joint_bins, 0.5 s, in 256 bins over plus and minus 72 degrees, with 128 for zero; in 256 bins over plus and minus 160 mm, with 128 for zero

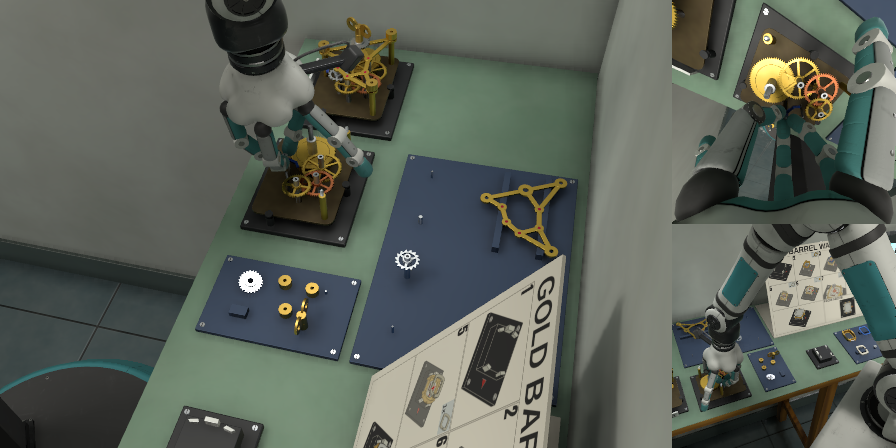R joints -3 32 122 3 23 148, 508 26 63, 6 2 -100, -85 -53 -6, 5, tips 0 -10 146, 102 -33 138, 7 9 146, -6 7 145, -101 -33 138. Torso joints 768. Base. Camera 421 -609 711, 14 61 -78, 95 -30 -6

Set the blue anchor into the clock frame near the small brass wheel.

128 128 128 128 128 127 17 128 124 129 128 128 128 130 131 128 126 131 128 128 128 128 128 128 128 128
